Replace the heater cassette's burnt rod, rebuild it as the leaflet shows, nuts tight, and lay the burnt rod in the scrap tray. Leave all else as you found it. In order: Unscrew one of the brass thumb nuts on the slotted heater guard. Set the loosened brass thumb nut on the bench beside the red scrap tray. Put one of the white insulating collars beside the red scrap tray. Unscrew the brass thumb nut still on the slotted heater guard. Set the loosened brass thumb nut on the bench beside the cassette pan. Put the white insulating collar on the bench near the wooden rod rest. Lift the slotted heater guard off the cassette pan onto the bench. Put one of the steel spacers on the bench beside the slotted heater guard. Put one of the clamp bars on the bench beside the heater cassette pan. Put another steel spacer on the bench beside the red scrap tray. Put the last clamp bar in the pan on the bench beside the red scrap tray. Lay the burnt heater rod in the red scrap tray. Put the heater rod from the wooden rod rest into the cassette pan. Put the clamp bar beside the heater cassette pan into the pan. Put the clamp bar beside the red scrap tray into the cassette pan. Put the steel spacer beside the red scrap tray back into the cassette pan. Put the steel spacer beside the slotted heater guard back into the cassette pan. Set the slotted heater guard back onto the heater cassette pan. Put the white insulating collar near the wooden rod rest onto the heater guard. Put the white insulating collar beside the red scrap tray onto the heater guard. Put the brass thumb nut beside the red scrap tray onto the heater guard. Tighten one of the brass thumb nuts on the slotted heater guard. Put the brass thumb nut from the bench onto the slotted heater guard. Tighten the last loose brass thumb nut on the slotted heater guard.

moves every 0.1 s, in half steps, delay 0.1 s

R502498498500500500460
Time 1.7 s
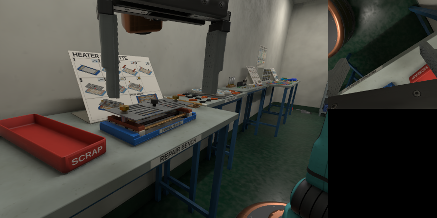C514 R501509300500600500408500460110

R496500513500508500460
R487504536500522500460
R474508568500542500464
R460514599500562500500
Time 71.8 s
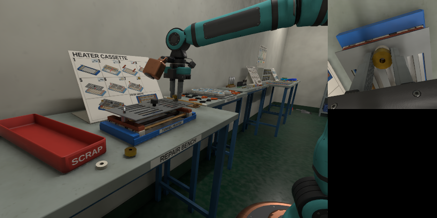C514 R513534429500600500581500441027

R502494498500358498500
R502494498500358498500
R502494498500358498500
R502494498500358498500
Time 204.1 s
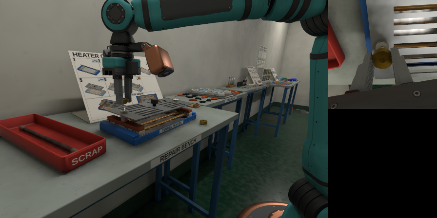C514 R470530376500600500548500588027

R502520498
hold
hold
hold
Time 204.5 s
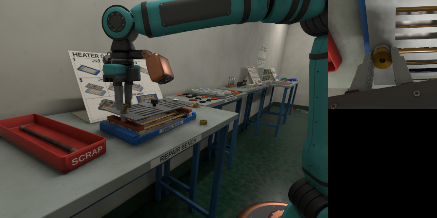C514 R470534376500600500547500588027

R502498498502522500500
R502500498502548500500
R502500498502584500500
R502500498502612500500
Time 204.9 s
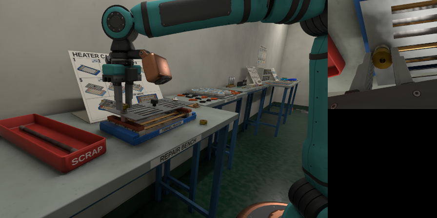C514 R470534376500600500560500580027

R502500500502632500500
R502500498502640500500
R502500498500642500500
R502500498500642500500
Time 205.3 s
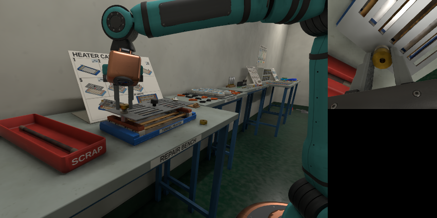C514 R470534376500600500598499521027

R502500498500642500500
R502500498502644500500
R502500498502644500500
R502500498502644500500
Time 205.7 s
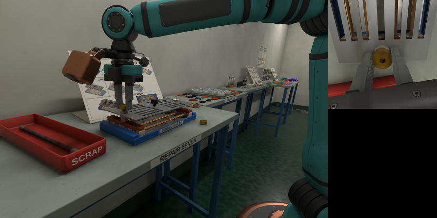C514 R470534376501600500583499444027

R502500498502642500500
R502500498502642500500
R502500498502642500500
R502500498502644500500
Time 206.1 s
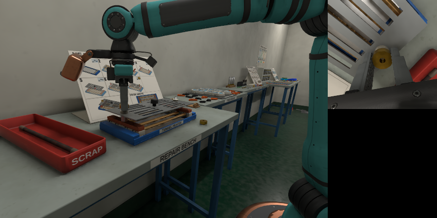C514 R470534376500600499518499402027

R502500498502644500500
R502500498500644500500
R502500500500642500500
R502500500500642500500
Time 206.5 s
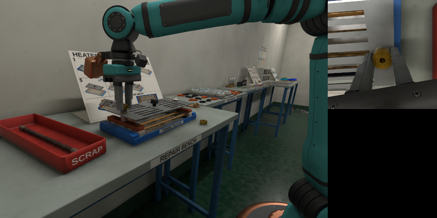C514 R470534376500600499442499419027

R502500500500642500500
R502500498500644498500
R502500498500644498500
R502500498500644498500
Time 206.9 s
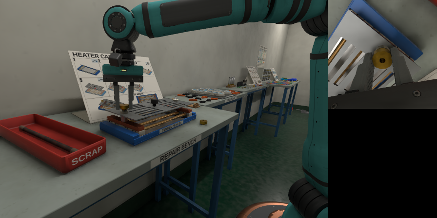C514 R470534376499600499401499485027

R502500500500642500500
R502500500500642500500
R502500500500642500500
R502500500500644498500
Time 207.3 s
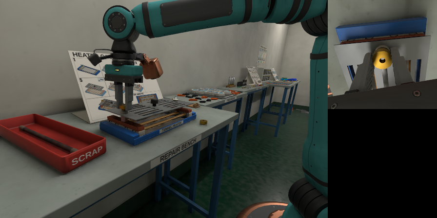C514 R470534376499600500421499561027

R502500500500616500500
R502500498500572500500
R502500498500532500500
hold
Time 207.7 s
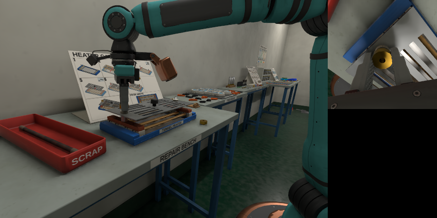C514 R470534376499600500468500595027

hold
hold
R502500500500478500510
R502500500500452500509
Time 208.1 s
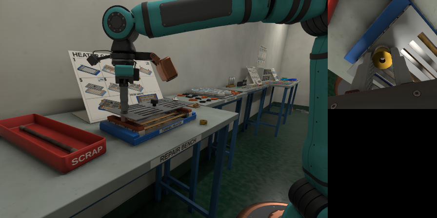C514 R470534376499600500471500596027

R502498500500414500500
R502496498500386500500
R502496498500368500500
R502496498500362500500
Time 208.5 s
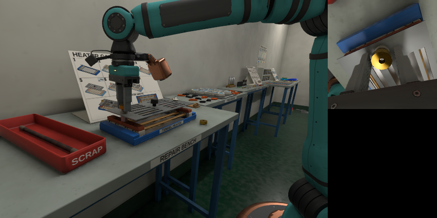C514 R469534376500600500430500572036

R502496498500358500500
R502496498500358500500
R502496498500358502500
R502498498500358502500
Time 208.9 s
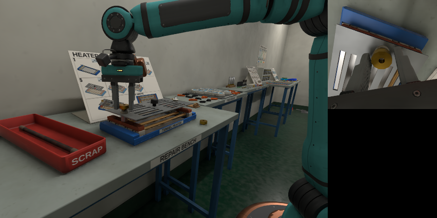C514 R469534376500600499400500500036

R504498499500358502500
R504498499500358502500
R504496499500358502500
R502496498500358502500
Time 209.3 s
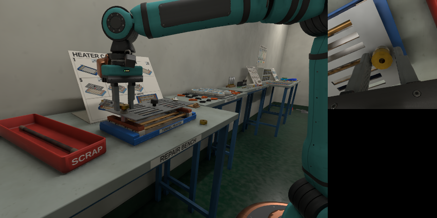C514 R470534376500600499430500428036

R502496500500358500500
R502496500500358500500
R502498500500358500500
R502496498498358500500
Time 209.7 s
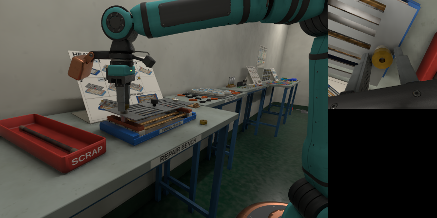C514 R470534376501600500503500400036

R502496498498358500500
R502496498498358500500
R502498500500358500500
R504498501500358500500
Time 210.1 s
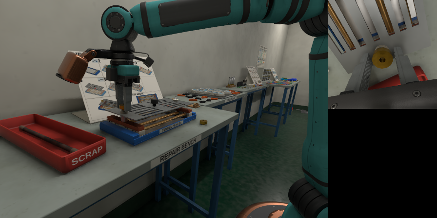C514 R470534376501600500574500433036

R502498500500358500500
R502496498498358500500
R502496498498358500500
R502496498498358500500
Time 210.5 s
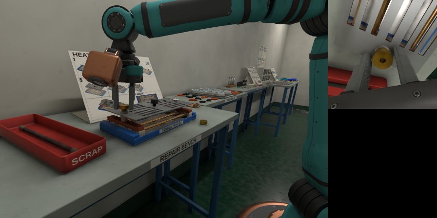C514 R470534376500600500600500507036

R502498498500358500500
R502498498500358500500
R502498498502386498500
R502496500500430498500
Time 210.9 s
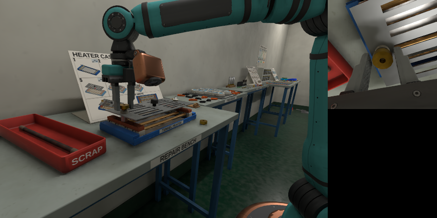C514 R470534376500600500565500576036

hold
R502496500500490500500
R502498498
hold
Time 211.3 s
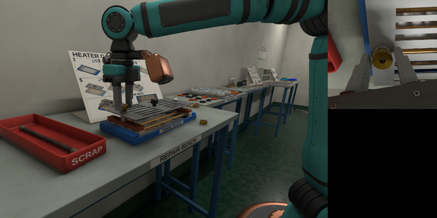C514 R469534376500600500547500588036

hold
R502498498500524500464
R502496498500550500500
R502496498500586500500
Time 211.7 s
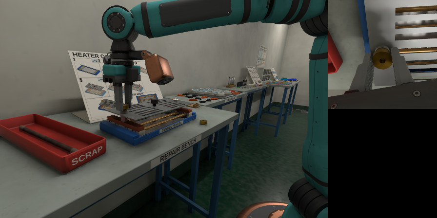C514 R470534376500600500551500586027

R502496498500612500500
R502496498500632500500
R502496498500640500500
R502496498500642500500
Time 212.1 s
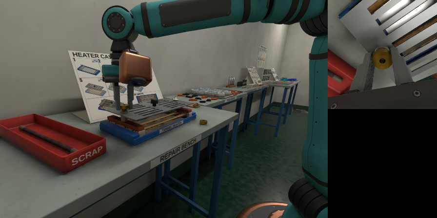C514 R470534376500600500592500540027

R502496498500642500500
R502496498500642500500
R502496498500642500500
R502496498500642500500
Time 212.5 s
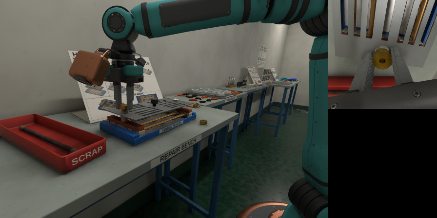C514 R470534376500600500592500462027

R500496498500642500500
R500496498500642500500
R500496498500642500500
R500496498500642500500
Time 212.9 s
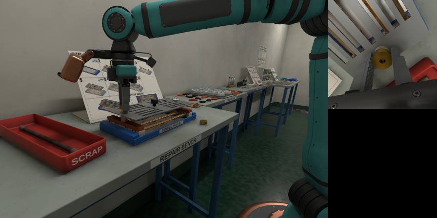C514 R470534376500600499537499407027

R500496498502642500500
R500496498502642500500
R500496500500642500500
R500496500500642500500
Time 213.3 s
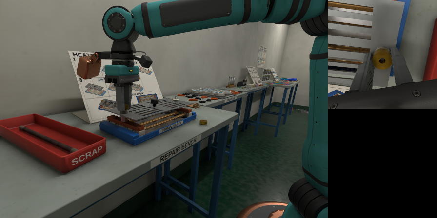C514 R470534376500600499459499409027

R500496500500642500500
R500496500500642500500
R500496500500642500500
R500496500500642500500
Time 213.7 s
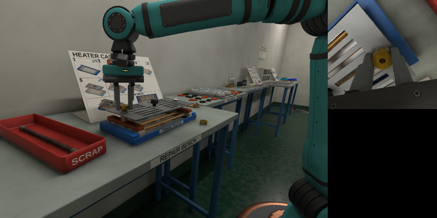C514 R470534376499600499406499466027

R502496500500642498500
R502496500500642498500
R502496500500642500500
R502496500500642500500
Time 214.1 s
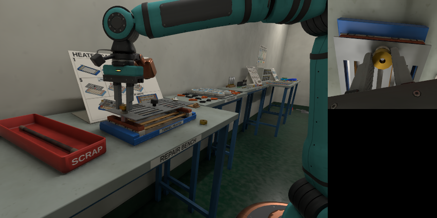C514 R470534376499600500410499544027

R502496500500642500500
R502496500500616500500
R502496500500572500500
hold
